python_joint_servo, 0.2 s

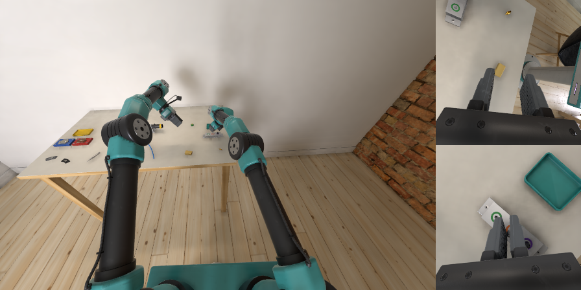R joints -14 77 32 4 49 -44, 904 11 65, 35 46 -82, 79 -61 0, 9. L joints -1 58 39 20 94 -72, 775 203 209, -17 -64 -75, -93 -14 34, 40. Camera 53 -3 687, 74 -2 -68, -3 -100 0
right.servo_j([-0.251, 1.337, 0.565, 0.075, 0.854, -0.770])
right.gripper.move(0.009)
left.servo_j([-0.020, 1.006, 0.679, 0.352, 1.633, -1.261])
left.gripper.move(0.040)

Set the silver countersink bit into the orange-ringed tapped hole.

right.servo_j([-0.249, 1.342, 0.557, 0.080, 0.860, -0.783])
right.gripper.move(0.006)
